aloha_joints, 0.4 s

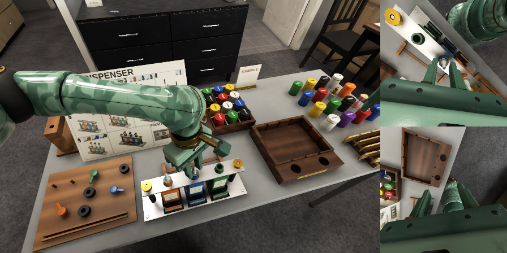R joints 132 78 -114 109 -121 118 -145, 416 -424 310, 1 1 -100, -71 -71 -1, 59. L joints 91 17 -97 109 114 -91 -16, 361 -10 155, -13 -12 -98, -70 71 0, 26. Torso joints 311. Base. Head 0 51. Camera 153 0 591, 63 0 -78, 0 -100 0
[1.583, 0.289, -1.695, 1.901, 1.996, -1.588, -0.286, 0.23, 2.300, 1.368, -1.983, 1.905, -2.109, 2.068, -2.530, 0.54, 0.311, 0.000, 0.000, 0.000, -0.002, 0.889]

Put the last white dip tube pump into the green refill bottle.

[1.700, 0.399, -1.651, 1.969, 2.124, -1.607, -0.216, 0.23, 2.300, 1.367, -1.983, 1.906, -2.109, 2.068, -2.528, 0.54, 0.311, 0.000, 0.000, 0.000, -0.002, 0.889]
